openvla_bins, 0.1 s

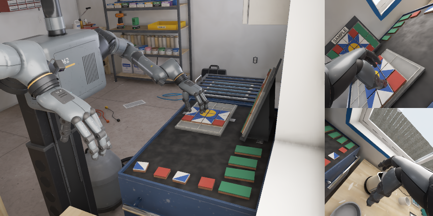R -180 77 637, 7 90 42, 89 13 -43, 96, tips 17 -13 122, 29 106 123, 6 107 125, -18 107 121. L 149 6 1241, 24 92 31, -72 -4 69, 54, tips 17 -12 124, 27 -82 125, 6 -82 125, -13 -40 66. Base. Camera 597, -7 -90 -42

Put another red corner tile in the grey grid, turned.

128 128 128 128 128 128 255 128 128 128 128 128 128 128 128 128 128 128 128 127 136 112 130 139 135 143 128 128 128 128 128 128 128 128 128 128 128 128 128 128 128
